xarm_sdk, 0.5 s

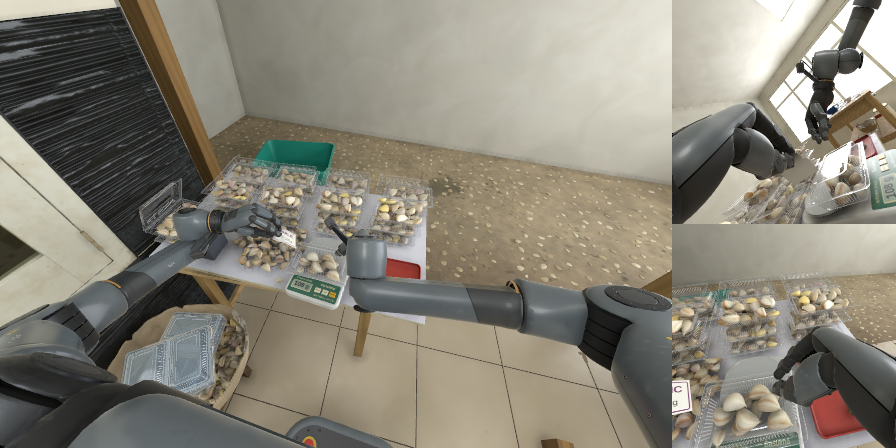R 533 122 128, 13 57 -81, 89 -43 -16, 0, tips 17 38 124, 24 55 125, 6 44 75, -13 40 67. L 519 307 158, 28 -75 -60, -19 57 -80, 0, tips 17 -41 123, 24 -52 125, 6 -54 124, -13 -48 121. Base. Head 16 46. Camera 127 23 661, 67 19 -72, 28 -96 0
right.set_servo_cartesian([532.9, 122.0, 127.6, -168.7, -34.1, 57.9])
right.set_gripper_position(0)
right.move_thumb(16.8, 37.6, 123.8)
right.move_index(24.2, 55.3, 124.8)
right.move_middle(5.6, 43.8, 74.9)
right.move_ring(-13.1, 40.3, 66.6)
left.set_servo_cartesian([518.9, 307.0, 157.8, -127.1, 1.2, -160.5])
left.set_gripper_position(0)
left.move_thumb(16.9, -41.0, 123.5)
left.move_index(23.9, -52.3, 125.2)
left.move_middle(5.6, -53.6, 124.1)
left.move_ring(-12.6, -47.8, 121.1)
base.move(0.0, 0.0, 0.0)
head.move(16.0, 45.9)

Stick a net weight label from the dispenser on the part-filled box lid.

right.set_servo_cartesian([533.1, 121.8, 127.3, -168.7, -34.1, 57.9])
right.set_gripper_position(3)
right.move_thumb(16.1, 37.3, 123.7)
right.move_index(24.1, 55.9, 125.1)
right.move_middle(5.6, 44.1, 75.2)
right.move_ring(-13.2, 40.2, 66.4)
left.set_servo_cartesian([521.7, 215.9, 141.1, -128.2, 0.6, -177.4])
left.set_gripper_position(1)
left.move_thumb(19.4, -51.9, 119.9)
left.move_index(22.9, -43.3, 121.8)
left.move_middle(5.6, -50.5, 122.5)
left.move_ring(-12.3, -47.7, 121.1)
head.move(15.9, 45.9)
